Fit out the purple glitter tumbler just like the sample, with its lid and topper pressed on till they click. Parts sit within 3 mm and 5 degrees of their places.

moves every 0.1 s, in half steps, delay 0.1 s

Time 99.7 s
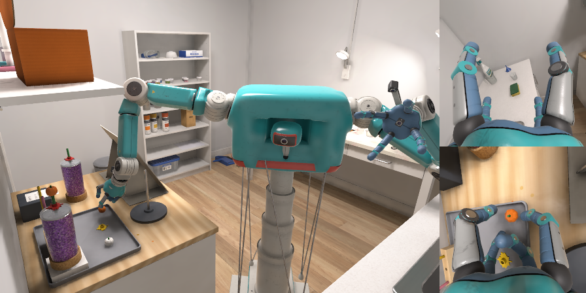C519 R385653508447583517580556476011t500458623i526500624m500483579r473500623e420545533 L596545405429508430432465565126t500573623i573500623m500427623r427500623e684589459

R469532503e497524475
R477530507e498524480
R487520503e498520486
R496508502e500506490
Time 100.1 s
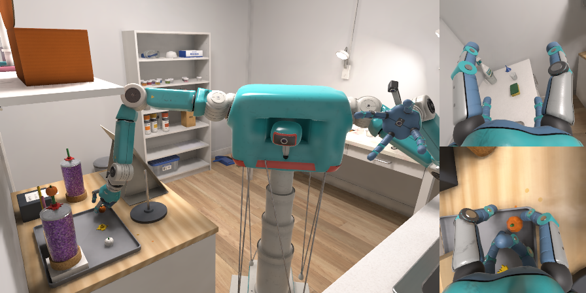C519 R380659509447583517580555476011t500458623i526500624m500483579r473500623e420549528 L596545405429508430432465565126t500573623i573500623m500427623r427500623e684589460

hold
Ri502500500
hold
Rr508500500
Ri490500500r509500501
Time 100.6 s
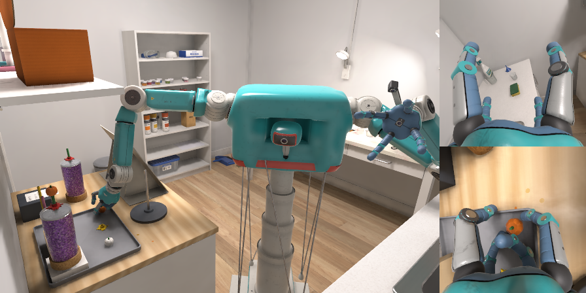C519 R379661509447583517580555476011t500458623i526500623m500483579r473500623e420550527 L596545405429508430432465565126t500573623i573500623m500427623r427500623e684589460

Ri491500501r509500501
Rr510500500
Rr511500499
Rr512500498
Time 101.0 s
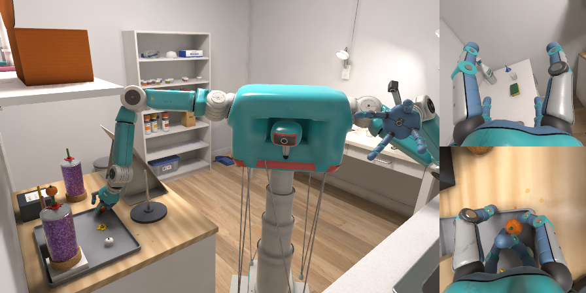C519 R379661509447583517580555476011t500458623i520500624m500483579r481500625e420550527 L596545405429508430432465565126t500573623i573500623m500427623r427500623e684589460

R500500500r514500496
Ri494500499
Rr511500496
Ri491500498r509500497
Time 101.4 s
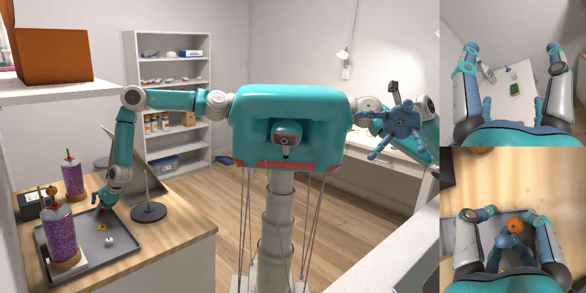C519 R379661509447583517580556476011t500459623i523500626m500483579r486500626e420550527 L596545405429508430432465565126t500573623i573500623m500427623r427500623e684589460

Ri490500497
hold
hold
R497488503
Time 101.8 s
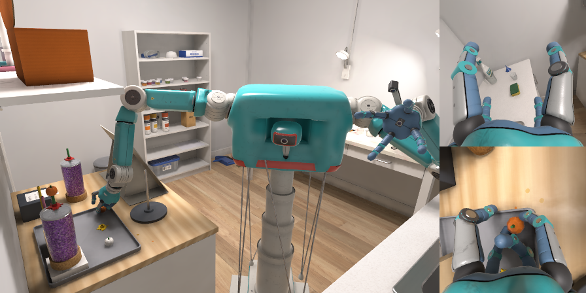C519 R380661509447583517580556476011t500459623i523500626m500483579r486500626e420550527 L596545405429508430432465565126t500573623i573500623m500427623r427500623e684589460

R491474508
R479450519
R469428529
R460414537
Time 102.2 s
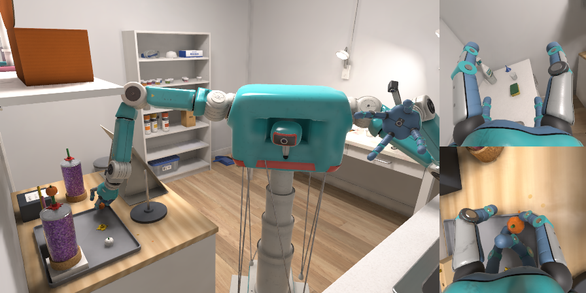C519 R377655511447583517580556476011t500459623i523500626m500483579r486500627e420546531 L596545405429508430432465565126t500573623i573500623m500427623r427500623e684589460

R456408539498498499500
R456406539
R456404539
R455406540500498500500
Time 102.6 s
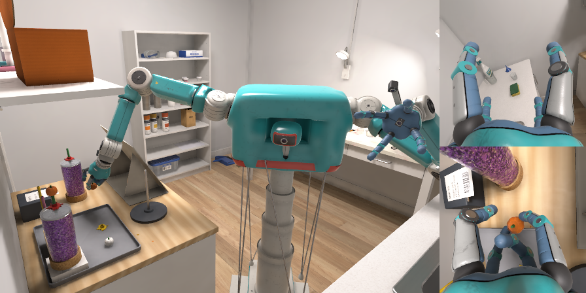C519 R368636519447583516580555476011t500459623i523500626m500483579r486500627e424535546 L596545405429508430432465565126t500573623i573500623m500427623r427500623e684589460

R455406540
R456406539e525480551
R457406537500498500500
R462416534
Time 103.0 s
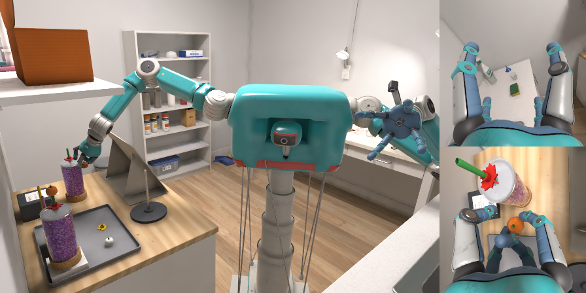C519 R359618527447583515580555477011t500459623i523500626m500483579r486500627e430528559 L596545405429508430432465565126t500573623i573500623m500427623r427500623e684589460

R469428532502498501500
R478448521
R487468513
R493484505
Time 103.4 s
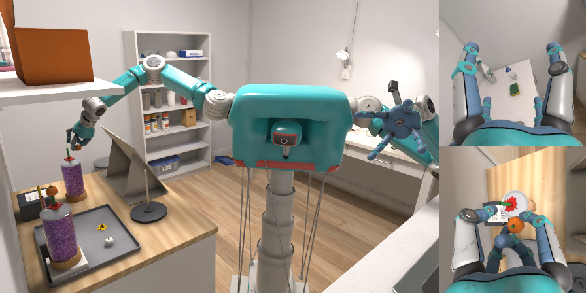C519 R352600534447583515580555478011t500459623i523500626m500483579r486500627e434525564 L596545405429508430432465565126t500573623i573500623m500427623r427500623e684589460

R497494503
hold
hold
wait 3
R490498502
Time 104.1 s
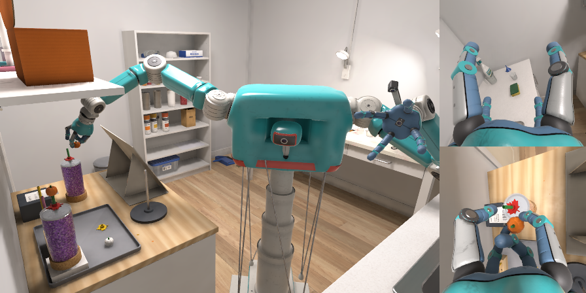C519 R351598535447583515580555478011t500459623i523500626m500483579r486500627e434525565 L596545405429508430432465565126t500573623i573500623m500427623r427500623e684589460

R476498504
R457498506
R445498507
R457504506
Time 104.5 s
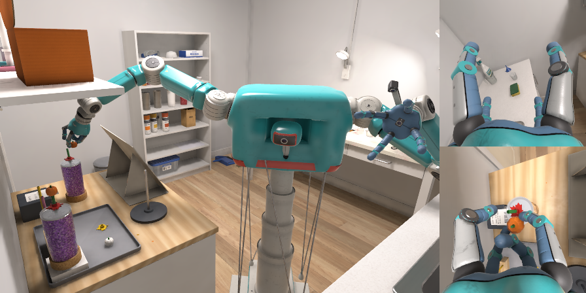C519 R347598535447583515580555478011t500459623i523500626m500483579r486500627e432527562 L596545405429508430432465565126t500573623i573500623m500427623r427500623e684589460

R475508506
R489504504
hold
R500498500
